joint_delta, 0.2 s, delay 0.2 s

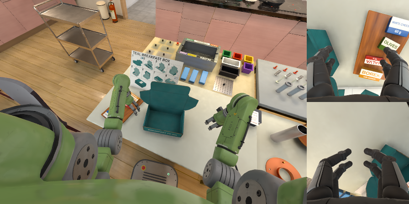R joints 17 -28 73 64 129 143 -12, 432 -280 940, 0 9 -100, -51 85 8, 30, tips 18 -23 147, 18 23 146, -18 23 146, -18 -23 146. L joints 11 -21 73 47 47 -131 -66, 452 268 897, -9 -1 -100, 22 97 -3, 124, tips 18 71 146, 18 -70 147, -18 -70 146, -18 69 146. Torso joints 783. Base. Camera 100 15 1616, 52 11 -85, 21 -98 0

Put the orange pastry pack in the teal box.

R500499500500500500500501t500500500i500500500m500500500r500500500 L520695358429451576351501t500500500i500500500m500500500r500500500 B500500500
